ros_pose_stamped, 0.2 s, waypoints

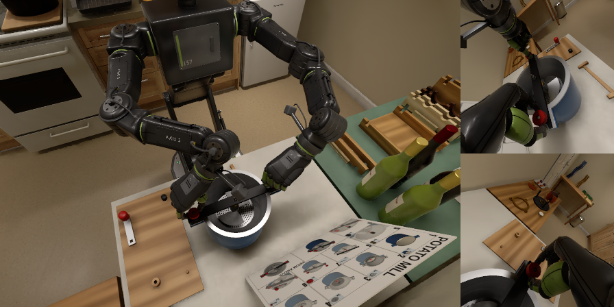R 608 -211 183, 1 0 -100, 14 -99 0, 14, tips 14 28 124, 14 68 126, 6 45 62, -10 43 56, -22 42 51. L 616 31 182, -1 -1 -100, -14 99 -1, 14, tips 16 -26 124, 15 -67 125, 7 -44 64, -10 -42 58, -22 -41 52. Base. Camera 849 -214 759, -53 24 -81, 41 91 0
right_pose: {position: {x: 0.6084, y: -0.2115, z: 0.1826}, orientation: {x: -0.997, y: -0.071, z: -0.005, w: 0.001}}
right_gripper: {position: 0.0135}
right_thumb: {thumb_x: 0.0136, thumb_y: 0.0281, thumb_z: 0.1244}
right_index: {index_x: 0.0145, index_y: 0.0680, index_z: 0.1259}
right_middle: {middle_x: 0.0061, middle_y: 0.0453, middle_z: 0.0622}
right_ring: {ring_x: -0.0104, ring_y: 0.0429, ring_z: 0.0556}
right_little: {little_x: -0.0219, little_y: 0.0418, little_z: 0.0509}
left_pose: {position: {x: 0.6159, y: 0.0310, z: 0.1816}, orientation: {x: 0.071, y: -0.997, z: 0.005, w: 0.004}}
left_gripper: {position: 0.0140}
left_thumb: {thumb_x: 0.0160, thumb_y: -0.0263, thumb_z: 0.1241}
left_index: {index_x: 0.0151, index_y: -0.0666, index_z: 0.1252}
left_middle: {middle_x: 0.0065, middle_y: -0.0440, middle_z: 0.0645}
left_ring: {ring_x: -0.0100, ring_y: -0.0420, ring_z: 0.0578}
left_little: {little_x: -0.0217, little_y: -0.0414, little_z: 0.0525}
base: {forward: 0.0000, left: 0.0000, turn_left: 0.000}

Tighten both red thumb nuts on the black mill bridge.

right_pose: {position: {x: 0.6088, y: -0.2108, z: 0.1812}, orientation: {x: -0.997, y: -0.071, z: -0.004, w: 0.002}}
right_gripper: {position: 0.0185}
right_thumb: {thumb_x: 0.0132, thumb_y: 0.0236, thumb_z: 0.1244}
right_index: {index_x: 0.0146, index_y: 0.0719, index_z: 0.1258}
right_middle: {middle_x: 0.0061, middle_y: 0.0454, middle_z: 0.0622}
right_ring: {ring_x: -0.0106, ring_y: 0.0431, ring_z: 0.0552}
right_little: {little_x: -0.0215, little_y: 0.0417, little_z: 0.0509}
left_pose: {position: {x: 0.6159, y: 0.0314, z: 0.1812}, orientation: {x: 0.068, y: -0.998, z: 0.003, w: -0.001}}
left_gripper: {position: 0.0194}
left_thumb: {thumb_x: 0.0154, thumb_y: -0.0218, thumb_z: 0.1241}
left_index: {index_x: 0.0157, index_y: -0.0700, index_z: 0.1251}
left_middle: {middle_x: 0.0065, middle_y: -0.0440, middle_z: 0.0639}
left_ring: {ring_x: -0.0101, ring_y: -0.0420, ring_z: 0.0576}
left_little: {little_x: -0.0213, little_y: -0.0418, little_z: 0.0523}
base: {forward: -0.0001, left: -0.0001, turn_left: 0.000}
